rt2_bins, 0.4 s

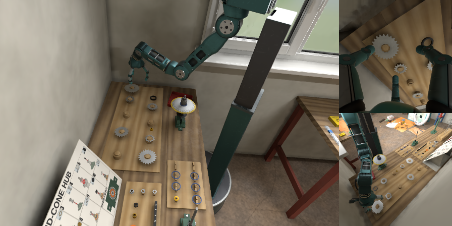R 569 22 126, -1 0 -100, -88 47 1, 105, tips 0 -61 152, 53 30 153, -53 30 153. Base. Camera -167 999 914, 32 -68 -66, -85 -51 11

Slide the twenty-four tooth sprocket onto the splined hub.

0 152 129 105 127 127 125 74 128 128 128 128 128 128 128 128 128 128 128 128
